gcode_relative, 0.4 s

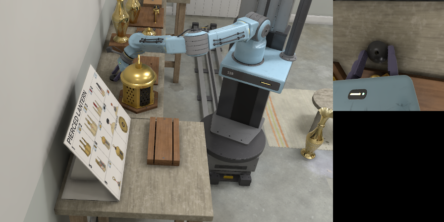R 452 -559 16, 39 -47 -79, -77 -64 0, 49. Base. Camera 1686 245 986, -71 -30 -63, -43 90 6

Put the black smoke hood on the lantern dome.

G91 G1 X0.0 Y0.0 Z0.0 A0.0 B0.0 C0.0 S38.9
